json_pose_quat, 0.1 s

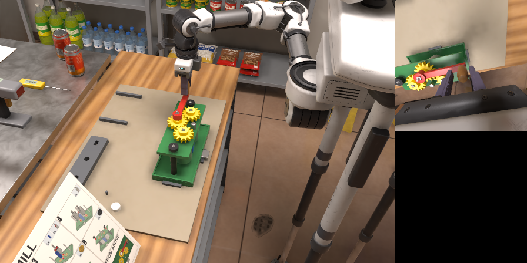R 606 -136 202, 0 1 -100, 0 -100 -1, 38. Base. Camera 372 836 938, 14 -72 -68, -98 -22 3
{"arm": {"position": [0.606, -0.136, 0.202], "rotation": [0.003, -1.000, -0.002, 0.000], "gripper": 0.038}, "base": [0.000, 0.000, 0.000]}

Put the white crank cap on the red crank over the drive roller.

{"arm": {"position": [0.606, -0.136, 0.207], "rotation": [0.003, -1.000, -0.001, 0.000]}}
